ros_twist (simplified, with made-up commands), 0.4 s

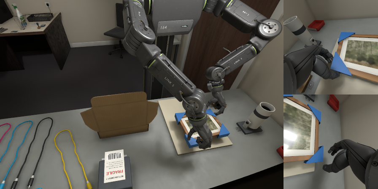R 634 -55 112, 3 -29 -96, 62 76 -21, 39, tips 13 14 105, 20 65 106, 5 66 105, -8 34 55, -18 33 50. L 475 130 72, 10 -38 -92, -69 -70 21, 35, tips 13 -10 105, 20 -57 106, 5 -58 105, -8 -34 54, -18 -33 49. Base. Camera 879 -330 650, -72 14 -68, 19 98 0

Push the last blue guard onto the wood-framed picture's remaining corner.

right_twist: {linear: {x: 0.003, y: -0.007, z: -0.052}, angular: {x: 0.00, y: 0.00, z: 0.00}}
right_gripper: {position: 0.040}
right_thumb: {thumb_x: 0.000, thumb_y: 0.000, thumb_z: 0.000}
right_index: {index_x: 0.000, index_y: 0.000, index_z: 0.000}
right_middle: {middle_x: 0.000, middle_y: 0.000, middle_z: 0.000}
right_ring: {ring_x: 0.000, ring_y: 0.000, ring_z: 0.000}
right_little: {little_x: 0.000, little_y: 0.000, little_z: 0.000}
left_twist: {linear: {x: 0.000, y: 0.000, z: 0.000}, angular: {x: 0.00, y: 0.00, z: 0.00}}
left_gripper: {position: 0.033}
left_thumb: {thumb_x: -0.001, thumb_y: -0.004, thumb_z: 0.000}
left_index: {index_x: 0.000, index_y: 0.003, index_z: 0.000}
left_middle: {middle_x: 0.000, middle_y: 0.003, middle_z: 0.003}
left_ring: {ring_x: 0.000, ring_y: 0.000, ring_z: 0.000}
left_little: {little_x: 0.000, little_y: 0.000, little_z: 0.000}
cmd_vel: {linear: {x: 0.000, y: 0.000}, angular: {z: 0.000}}
